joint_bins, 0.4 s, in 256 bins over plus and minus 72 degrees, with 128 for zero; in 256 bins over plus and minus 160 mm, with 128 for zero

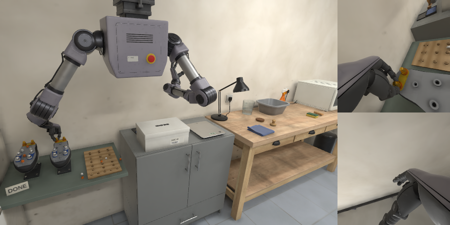R joints -47 18 139 42 64 -153, 237 -423 664, 2 -73 68, 82 40 41, 96, tips 15 -12 123, 26 105 124, 5 106 125, -16 106 122, -40 102 103. L joints -10 35 86 65 -50 -53, 374 435 191, -1 1 -100, -80 60 2, 2, tips 14 -34 124, 21 -59 125, 5 -45 63, -12 -42 56, -28 -39 51. Torso joints 755. Base. Camera -971 302 813, 83 -43 -34, -45 -89 3

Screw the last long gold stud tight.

128 128 128 128 128 128 255 128 128 128 128 128 128 128 128 128 128 128 128 128 128 128 162 120 92 127 69 44 1 128 128 128 128 128 128 128 128 128 128 128 128 128 128 128 128 128 128 128
